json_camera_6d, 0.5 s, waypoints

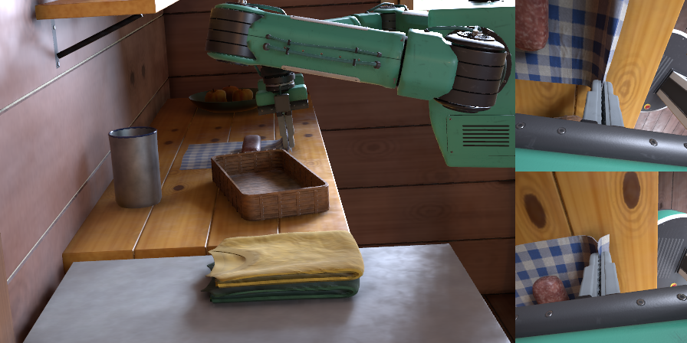R 72 -114 2118, 15 96 24, 99 -13 -6, 2. L 69 -66 1913, 15 96 24, 99 -14 -6, 2. Base. Camera 1261, -6 -97 -25
{"right": {"position": [0.072, -0.114, 2.118], "rotation": [0.026, -0.249, 0.968, 0.989, -0.134, -0.061], "gripper": 0.002}, "left": {"position": [0.069, -0.066, 1.913], "rotation": [0.028, -0.246, 0.969, 0.988, -0.143, -0.064], "gripper": 0.002}, "base": [0.000, 0.000, 0.000]}

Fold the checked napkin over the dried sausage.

{"right": {"position": [0.024, -0.149, 2.110], "rotation": [0.026, -0.244, 0.969, 0.943, -0.315, -0.105], "gripper": 0.005}, "left": {"position": [0.015, -0.105, 1.904], "rotation": [0.025, -0.250, 0.968, 0.941, -0.321, -0.108], "gripper": 0.005}, "base": [0.000, 0.000, 0.000]}
